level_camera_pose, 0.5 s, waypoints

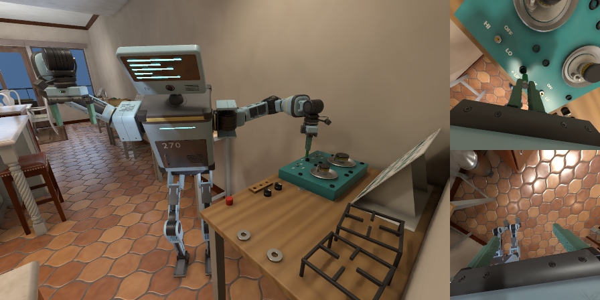R -548 147 724, 0 100 0, -100 0 -6, 110. L 421 364 978, 0 100 0, -19 0 -98, 12. Base. Camera 1343, -1 35 94, 100 2 0
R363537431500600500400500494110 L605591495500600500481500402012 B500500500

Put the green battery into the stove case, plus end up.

L608592496500600500482500402000
